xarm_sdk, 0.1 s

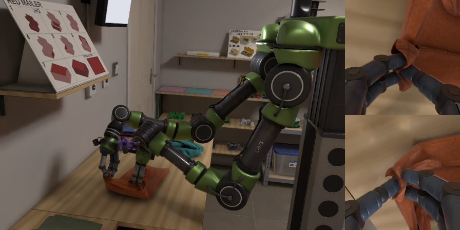R 685 12 103, 1 6 -100, -30 -95 -6, 2, tips 0 -11 145, 12 8 146, -12 7 147. L 557 39 102, 20 -2 -98, 7 -100 3, 0, tips 0 6 145, 12 -6 147, -12 -7 146. Base. Camera 266 1129 678, 14 -95 -27, -99 -16 4
right.set_servo_cartesian([684.9, 11.8, 103.0, -176.6, 0.7, -17.2])
right.set_gripper_position(11)
right.move_thumb(0.0, -11.2, 144.9)
right.move_index(11.5, 7.9, 145.8)
right.move_middle(-11.5, 7.3, 146.8)
left.set_servo_cartesian([556.9, 39.2, 101.7, 178.0, -11.6, 4.4])
left.set_gripper_position(0)
left.move_thumb(0.0, 6.4, 145.4)
left.move_index(11.5, -5.7, 146.7)
left.move_middle(-11.5, -7.5, 146.0)
base.move(0.0, 0.0, 0.0)

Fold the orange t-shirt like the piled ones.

right.set_servo_cartesian([680.0, -15.0, 118.2, -173.3, 0.7, -16.1])
right.set_gripper_position(0)
right.move_thumb(0.0, 10.8, 133.7)
right.move_index(11.5, -8.4, 137.9)
right.move_middle(-11.5, -10.8, 137.5)
left.set_servo_cartesian([551.8, 13.0, 117.0, 179.8, -13.4, 3.1])
left.set_gripper_position(2)
left.move_thumb(0.0, -17.3, 131.7)
left.move_index(11.5, 12.7, 137.0)
left.move_middle(-11.5, 8.2, 138.5)
